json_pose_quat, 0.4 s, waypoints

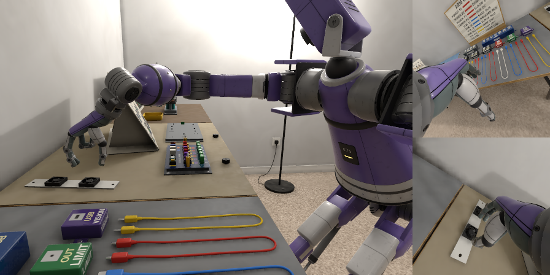R 716 -259 68, -1 0 -100, 88 -48 -1, 54, tips 15 12 124, 24 81 125, 7 81 125, -10 40 66. L 349 367 259, 0 0 -100, -100 0 0, 96, tips 15 12 123, 21 -106 124, 4 -106 125, -13 -107 122. Base. Camera 740 473 317, -44 -86 -26, -89 45 1
{"right": {"position": [0.716, -0.259, 0.068], "rotation": [0.003, -0.860, -0.511, 0.003], "gripper": 0.054, "thumb": [0.015, 0.012, 0.124], "index": [0.024, 0.081, 0.125], "middle": [0.007, 0.081, 0.125], "ring": [-0.010, 0.040, 0.066]}, "left": {"position": [0.349, 0.367, 0.259], "rotation": [0.000, -0.706, 0.708, 0.001], "gripper": 0.096, "thumb": [0.015, 0.012, 0.123], "index": [0.021, -0.106, 0.124], "middle": [0.004, -0.106, 0.125], "ring": [-0.013, -0.107, 0.122]}, "base": [0.000, 0.000, 0.000]}

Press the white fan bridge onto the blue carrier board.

{"right": {"position": [0.719, -0.259, 0.047], "rotation": [0.000, -0.859, -0.512, -0.001]}, "left": {"position": [0.348, 0.367, 0.259]}}
